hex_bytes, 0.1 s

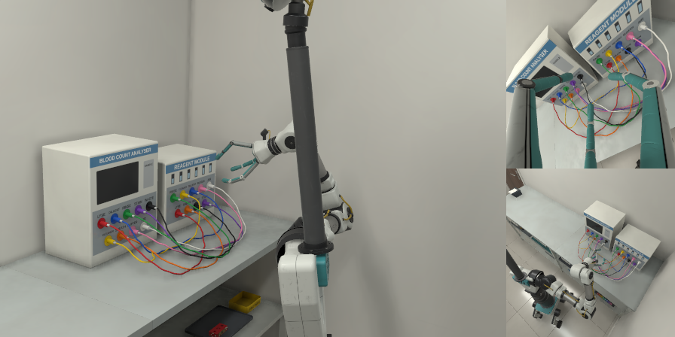R -71 449 1861, -76 50 41, 57 82 6, 80, tips 0 -47 200, 40 23 200, -40 23 199. Base. Camera 1660, 1 23 97, 100 -6 0

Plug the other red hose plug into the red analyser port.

8047FD7F98008008008A2800800800800800800800800800800800800
